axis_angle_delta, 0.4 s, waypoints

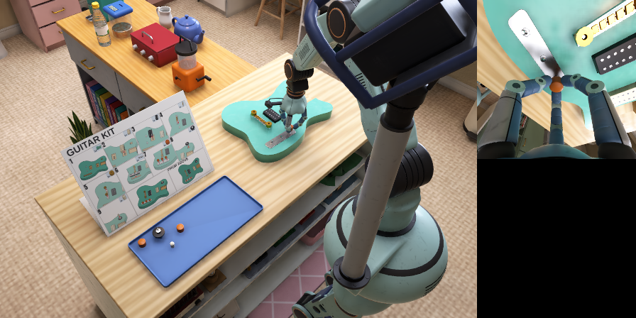R 452 -155 77, 1 0 -100, 45 -89 0, 18, tips 0 -17 146, 15 8 146, -15 8 146. Base. Camera -225 743 1105, 49 -47 -74, -68 -73 1

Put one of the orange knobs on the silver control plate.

position: -0.1 -0.1 -0.4; rotation: -0.04 1.00 0.00 0.7; gripper: 0.3; thumb: 0.0 0.5 -0.2; index: -0.7 -0.3 -0.3; middle: 0.7 -0.4 -0.3
base: 0.0 0.0 0.0
